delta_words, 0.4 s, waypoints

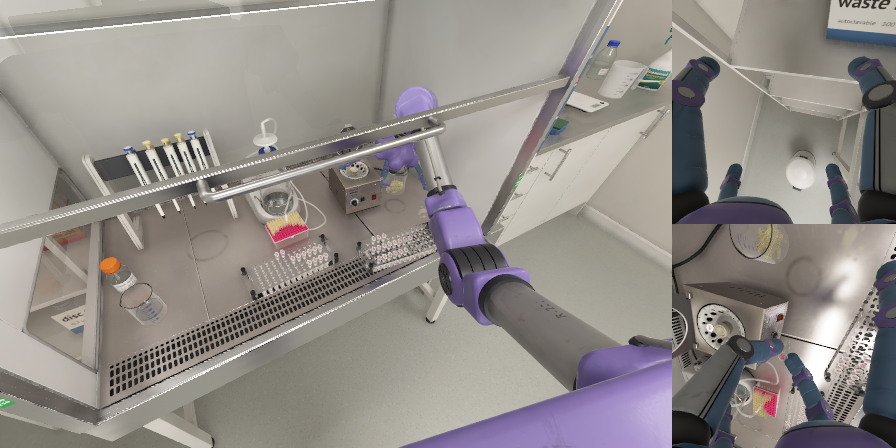R 150 557 742, -15 95 26, -19 23 -95, 10, tips 0 -14 179, 134 0 167, 0 15 179, -134 0 167. L -886 238 242, -52 80 30, 20 -22 95, 195, tips 0 110 179, 110 0 179, 0 -110 179, -110 0 179. Camera 731, 0 72 70, 100 0 0

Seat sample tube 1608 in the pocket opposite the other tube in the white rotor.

R left 50 up 11 away 62 tipaway 2 cw 12 tipright 1 close 10t500503498i500500500m500494498r500500500 L right 0 tipaway 0
